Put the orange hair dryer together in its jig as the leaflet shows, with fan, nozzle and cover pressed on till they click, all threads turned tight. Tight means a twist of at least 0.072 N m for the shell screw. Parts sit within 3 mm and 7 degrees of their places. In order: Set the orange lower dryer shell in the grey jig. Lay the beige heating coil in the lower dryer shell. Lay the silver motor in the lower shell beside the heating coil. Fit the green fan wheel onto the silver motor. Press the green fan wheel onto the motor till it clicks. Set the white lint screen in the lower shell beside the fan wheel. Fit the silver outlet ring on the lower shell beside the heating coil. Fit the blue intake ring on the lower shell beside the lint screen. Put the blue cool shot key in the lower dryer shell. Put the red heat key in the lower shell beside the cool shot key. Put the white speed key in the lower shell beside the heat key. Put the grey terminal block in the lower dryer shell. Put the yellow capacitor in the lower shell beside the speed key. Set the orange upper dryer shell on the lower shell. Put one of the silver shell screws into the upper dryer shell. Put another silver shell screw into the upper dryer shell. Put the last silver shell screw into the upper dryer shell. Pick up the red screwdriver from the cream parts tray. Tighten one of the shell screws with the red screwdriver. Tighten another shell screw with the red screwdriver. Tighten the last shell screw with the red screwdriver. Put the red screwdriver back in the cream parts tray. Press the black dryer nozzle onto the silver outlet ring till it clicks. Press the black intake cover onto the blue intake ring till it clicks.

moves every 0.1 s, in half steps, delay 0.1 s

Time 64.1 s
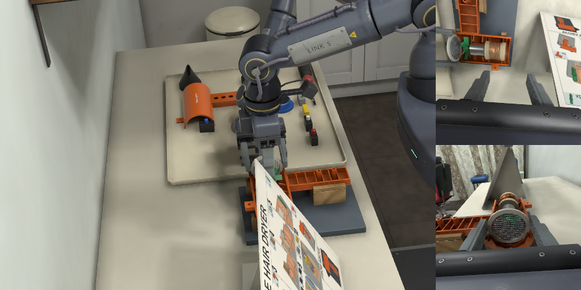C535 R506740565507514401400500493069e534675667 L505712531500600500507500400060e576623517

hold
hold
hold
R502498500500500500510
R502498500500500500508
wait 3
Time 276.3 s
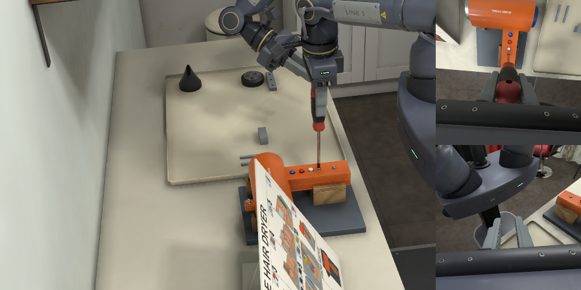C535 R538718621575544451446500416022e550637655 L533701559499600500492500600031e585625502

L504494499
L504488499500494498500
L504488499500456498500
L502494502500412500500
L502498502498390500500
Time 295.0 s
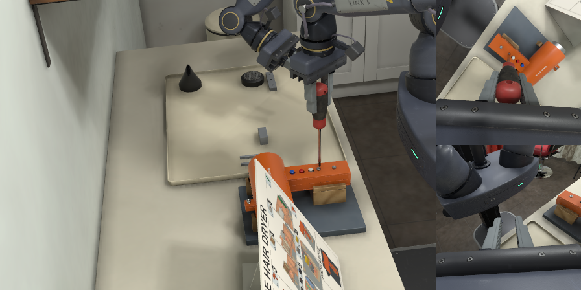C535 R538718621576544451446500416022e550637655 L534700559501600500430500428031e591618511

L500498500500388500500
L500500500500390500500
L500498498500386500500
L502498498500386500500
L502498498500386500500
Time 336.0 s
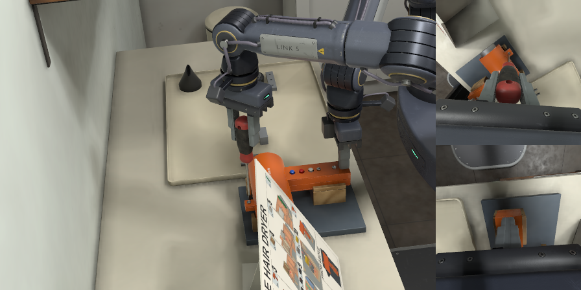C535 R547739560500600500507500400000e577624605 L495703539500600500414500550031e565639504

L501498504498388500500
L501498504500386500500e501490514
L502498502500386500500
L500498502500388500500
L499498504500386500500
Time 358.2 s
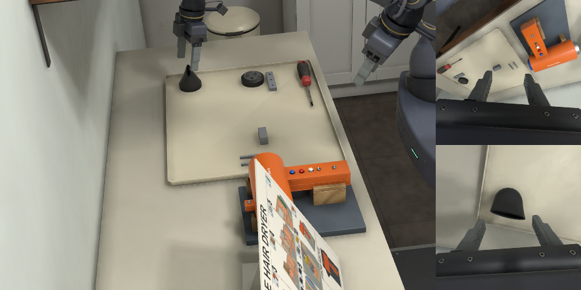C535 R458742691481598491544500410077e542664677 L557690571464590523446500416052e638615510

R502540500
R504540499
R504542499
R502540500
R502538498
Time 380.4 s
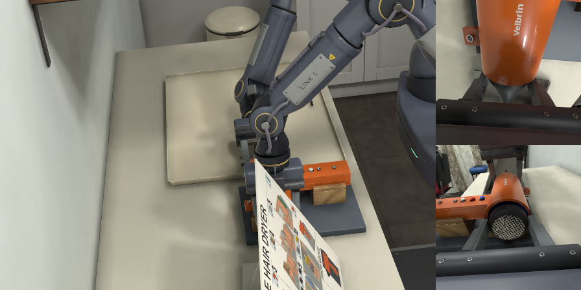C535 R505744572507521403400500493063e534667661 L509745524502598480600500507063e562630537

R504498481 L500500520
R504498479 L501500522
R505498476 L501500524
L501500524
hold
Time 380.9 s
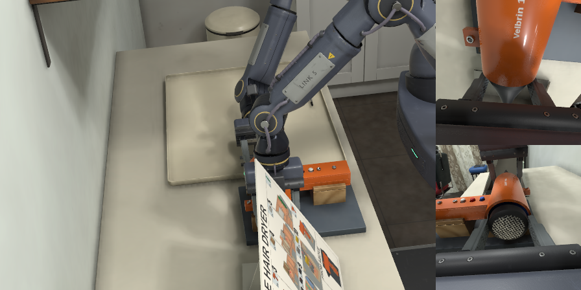C535 R505743572507522403400500493063e534667660 L509745525502598479600500507063e562630538

hold
R505500474 L499500527
R504500473 L500500531
R506500470 L499500533
R506500468 L500500531
L500500531
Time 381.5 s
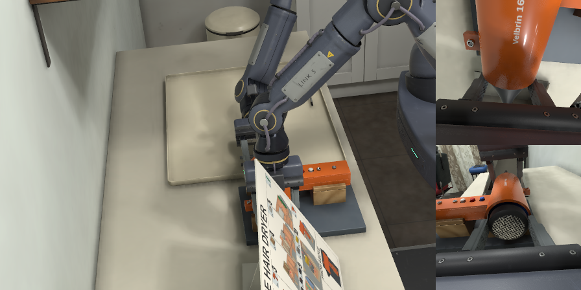C535 R505743572507522403400500493063e534667660 L508745526502598479600500507063e562630539

R506500468
hold
hold
R505500474 L501500522
R505500483 L501500516
R504500489 L502500508
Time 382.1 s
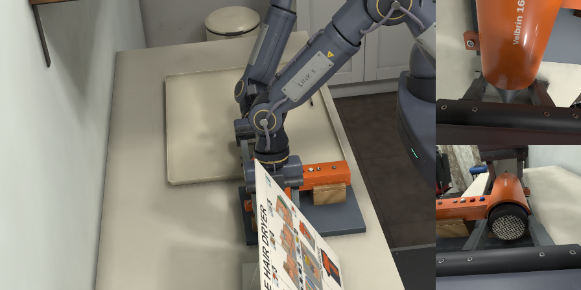C535 R505743572507521403400501492063e534667660 L508745526502598479600500507063e562630539

R503500495 L502500502
R502500500 L502500498
R503500504 L503500495
L503498495
L503498495
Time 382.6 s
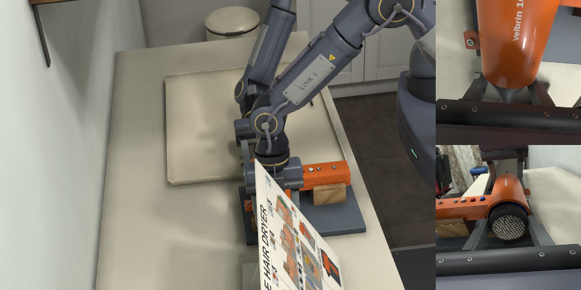C535 R505743572508520402400500492063e534668661 L508745526502598482600500507063e562630536

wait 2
L502498500
R501500504 L502498502
L503500504e497502496
R500500502502500502515 L503500504500500500515
hold
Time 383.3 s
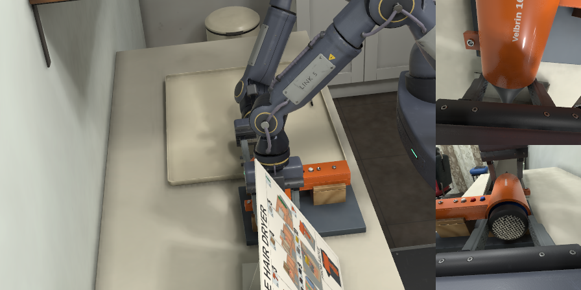C535 R505743572508520402400500492063e534668661 L508745526502598482600500507063e562630536

L502500502500500500500
R502500502500500500500
hold
R502498502
R502494500 L502494500
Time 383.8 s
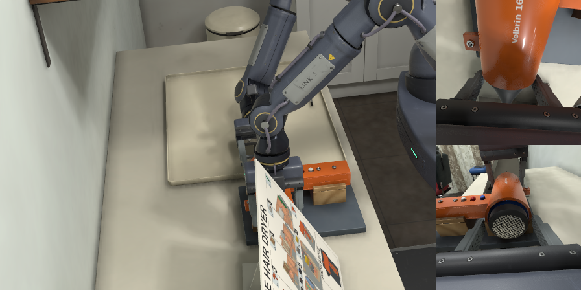C535 R505744572507521402400500492078e534668661 L509745526502598482600500507078e562630536

R502480500 L502478500
R502462500 L502460502
R502450502 L508442507
R503444505 L515428511
R506446519 L520420516
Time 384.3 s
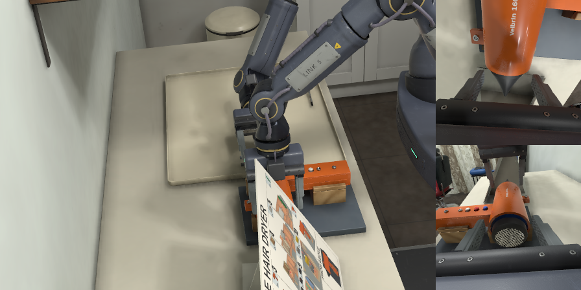C535 R505736573507521402400500493078e536662662 L509735527501598482600500507078e566626535

R507450535 L523422520
R509452553 L523424520
R511452563 L522430518
R512454567 L517444515
R511458563 L512462510
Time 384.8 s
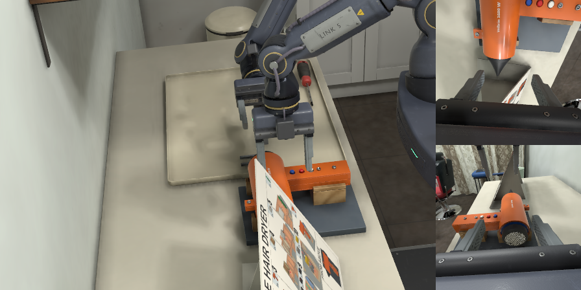C535 R507723585507521403400500493078e544651668 L515716532501598482600500507078e580618534

R509466551 L505482505
R508474537 L502494502
R504488518
R503496504
hold
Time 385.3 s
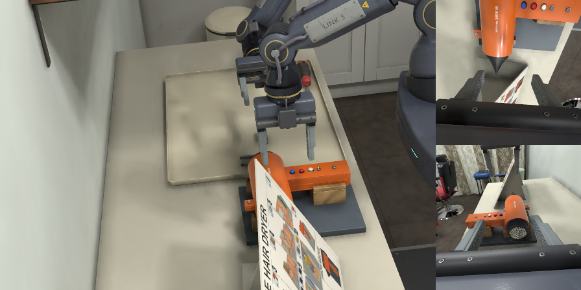C535 R508716595507521402400500493078e551644673 L515712533502598482600500507078e583616534

hold
hold
hold
hold
hold
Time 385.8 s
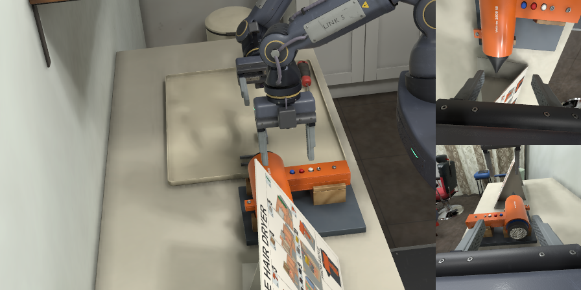C535 R509716595507521402400500492078e551644673 L515712533502598482600500507078e583616534

hold
hold
hold
hold
hold
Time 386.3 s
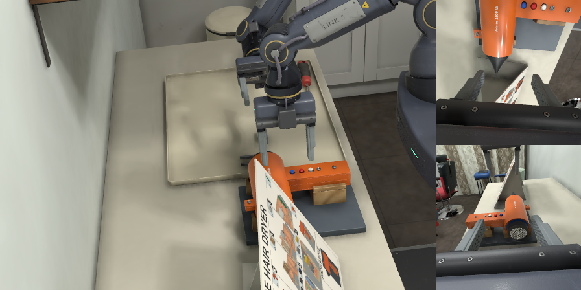C535 R509716595507521402400500492078e551644673 L515712533502598482600500507078e583616534

done
